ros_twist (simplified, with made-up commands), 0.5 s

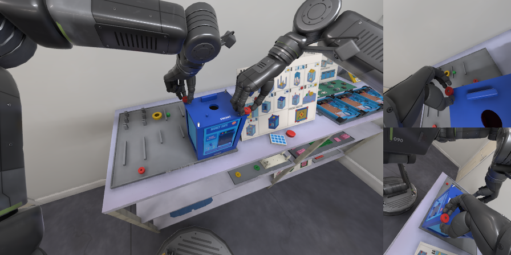R 490 -80 222, 1 -1 -100, -45 89 -2, 26, tips 15 26 124, 24 68 125, 6 67 125, -10 40 66, -21 39 60. L 524 121 218, 1 -3 -100, -68 -73 1, 26, tips 16 -27 124, 24 -67 125, 6 -68 126, -10 -41 66, -21 -40 59. Base. Head 12 38. Camera 155 17 472, 67 16 -73, 20 -98 -3

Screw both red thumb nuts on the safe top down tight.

right_twist: {linear: {x: 0.000, y: 0.000, z: 0.001}, angular: {x: 0.00, y: 0.01, z: 0.19}}
right_gripper: {position: 0.026}
right_thumb: {thumb_x: 0.000, thumb_y: 0.000, thumb_z: 0.000}
right_index: {index_x: 0.000, index_y: 0.000, index_z: 0.000}
right_middle: {middle_x: 0.000, middle_y: 0.000, middle_z: 0.000}
right_ring: {ring_x: 0.000, ring_y: 0.000, ring_z: 0.000}
right_little: {little_x: 0.000, little_y: 0.000, little_z: 0.000}
left_twist: {linear: {x: -0.002, y: 0.000, z: 0.000}, angular: {x: 0.00, y: 0.00, z: 0.20}}
left_gripper: {position: 0.026}
left_thumb: {thumb_x: 0.000, thumb_y: 0.000, thumb_z: 0.000}
left_index: {index_x: 0.000, index_y: 0.000, index_z: 0.000}
left_middle: {middle_x: 0.000, middle_y: 0.000, middle_z: 0.000}
left_ring: {ring_x: 0.000, ring_y: 0.000, ring_z: 0.000}
left_little: {little_x: 0.000, little_y: 0.000, little_z: 0.000}
cmd_vel: {linear: {x: 0.000, y: 0.000}, angular: {z: 0.000}}
head: {pan: 0.00, tilt: 0.00}
